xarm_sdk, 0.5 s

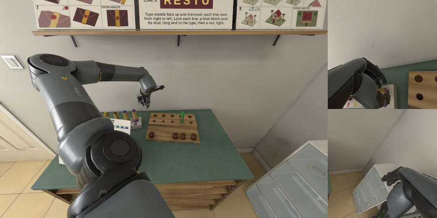R 543 -205 431, 0 0 -100, 100 0 0, 96, tips 17 -13 122, 29 106 123, 6 107 125, -18 107 121. L 388 633 200, 1 -1 -100, -4 -100 1, 21, tips 17 -29 123, 25 -68 124, 6 -66 124, -13 -41 65. Base. Head 52 37. Camera 104 68 635, 49 63 -60, 79 -62 0
right.set_servo_cartesian([543.4, -205.0, 430.8, 180.0, 0.0, 89.9])
right.set_gripper_position(850)
right.move_thumb(16.8, -12.7, 121.9)
right.move_index(29.1, 106.0, 123.5)
right.move_middle(5.6, 107.0, 124.6)
right.move_ring(-18.0, 106.8, 121.1)
left.set_servo_cartesian([387.8, 633.5, 200.3, 179.7, -0.6, -2.3])
left.set_gripper_position(188)
left.move_thumb(17.4, -29.0, 122.5)
left.move_index(25.4, -67.5, 124.0)
left.move_middle(5.6, -66.1, 123.8)
left.move_ring(-13.2, -40.5, 65.4)
base.move(0.0, 0.0, 0.0)
head.move(52.0, 37.1)

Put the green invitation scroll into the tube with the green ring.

left.set_servo_cartesian([484.1, 560.8, 197.0, 180.1, 0.0, 4.7])
left.set_gripper_position(257)
left.move_thumb(16.9, -24.2, 124.2)
left.move_index(25.6, -69.8, 124.8)
left.move_middle(5.6, -69.6, 124.4)
left.move_ring(-13.2, -39.6, 66.4)
base.move(0.1, 0.1, 0.0)
